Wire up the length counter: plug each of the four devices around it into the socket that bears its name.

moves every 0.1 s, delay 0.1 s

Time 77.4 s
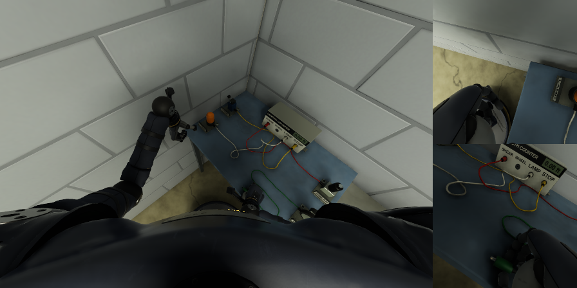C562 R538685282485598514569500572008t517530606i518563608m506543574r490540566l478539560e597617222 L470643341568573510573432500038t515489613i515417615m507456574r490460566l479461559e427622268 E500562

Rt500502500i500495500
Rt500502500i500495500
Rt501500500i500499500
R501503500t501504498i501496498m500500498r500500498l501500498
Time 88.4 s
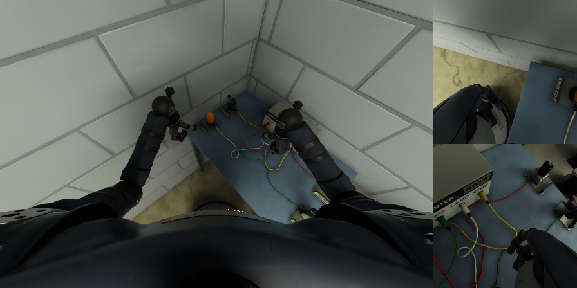C562 R561645328461585535574551457037t515511614i515582614m506543574r490540566l479539559e600614259 L470643341568573510573432500038t515489613i515417615m507456574r490460566l479461559e427622268 E500562

hold
hold
hold
hold
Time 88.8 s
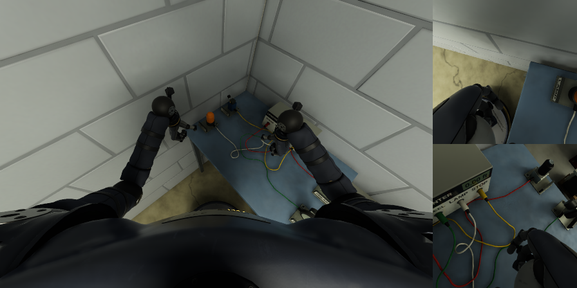C562 R560645327460585534574552457037t515511614i515582614m506543574r490540566l479539559e600614257 L470643341568573510573432500038t515489613i515417615m507456574r490460566l479461559e427622268 E500562

hold
hold
hold
hold
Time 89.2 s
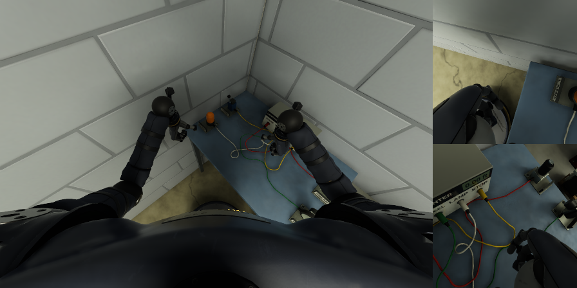C562 R560645327460585534574552457037t515511614i515582614m506543574r490540566l479539559e600614257 L470643341568573510573432500038t515489613i515417615m507456574r490460566l479461559e427622268 E500562

hold
hold
hold
hold
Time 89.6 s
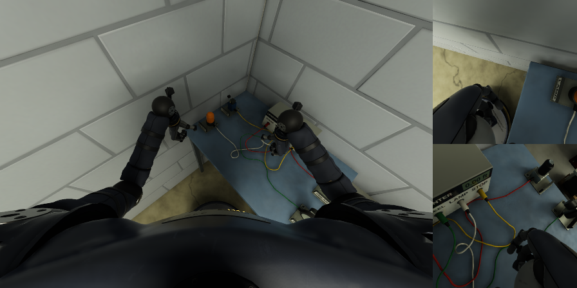C562 R560645327460585534574552457037t515511614i515582614m506543574r490540566l479539559e600614257 L470643341568573510573432500038t515489613i515417615m507456574r490460566l479461559e427622268 E500562

done
